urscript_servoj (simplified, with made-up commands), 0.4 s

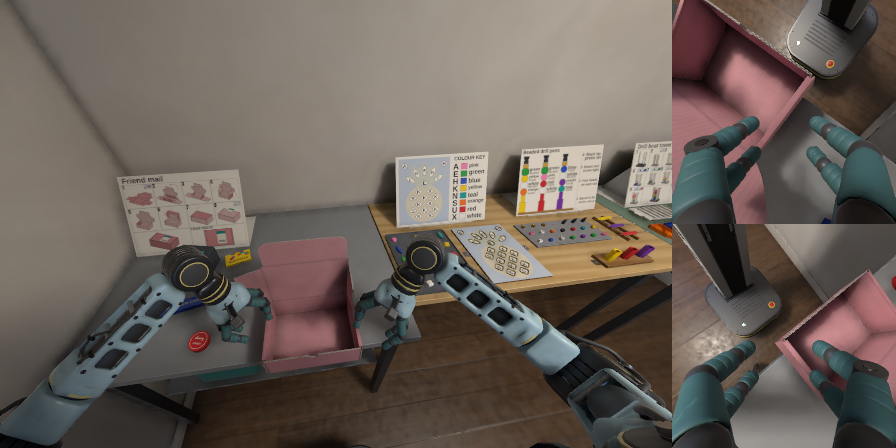R joints 22 43 -31 119 78 -98 -3, 356 -134 922, -20 42 -88, 62 75 22, 58, tips 19 -37 132, 19 37 131, -19 37 131, -19 -37 131. L joints 28 40 -35 113 65 -98 -10, 418 148 911, -3 -29 -96, -56 80 -23, 51, tips 19 34 131, 19 -33 131, -19 -34 131, -19 34 131. Torso joints 735. Base. Camera 137 -13 1444, 75 -11 -65, -15 -99 0
right: servoj([0.3780, 0.7573, -0.5352, 2.0684, 1.3568, -1.7121, -0.0605])
right: rq_move(123)
right: set_thumb([0.019, -0.037, 0.132])
right: set_index([0.019, 0.037, 0.131])
right: set_middle([-0.019, 0.037, 0.131])
right: set_ring([-0.019, -0.037, 0.131])
left: servoj([0.4962, 0.6971, -0.6092, 1.9686, 1.1287, -1.7099, -0.1687])
left: rq_move(138)
left: set_thumb([0.019, 0.034, 0.131])
left: set_index([0.019, -0.033, 0.131])
left: set_middle([-0.019, -0.034, 0.131])
left: set_ring([-0.019, 0.034, 0.131])
set_torso([0.735])
set_base([0.000, 0.000, 0.0000])

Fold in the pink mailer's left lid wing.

right: servoj([0.7776, 0.5239, -1.0722, 2.0237, 1.0660, -1.8034, -0.1497])
right: rq_move(122)
left: servoj([0.3601, 0.7803, -0.3033, 1.7481, 1.4288, -1.6284, -0.0164])
left: rq_move(139)
left: set_middle([-0.019, -0.033, 0.131])
set_torso([0.737])
